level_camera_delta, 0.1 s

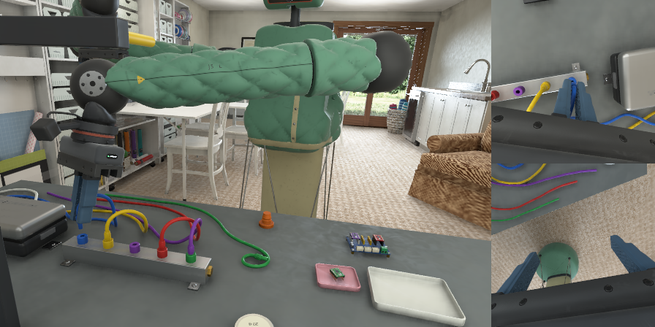R -348 58 810, 0 100 0, -94 0 33, 110. L -260 236 468, -15 97 -22, -82 0 57, 8. Camera 316, 1 28 96, 100 -4 0

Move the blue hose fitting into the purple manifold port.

R500499501500500500500 L501498502500500500492
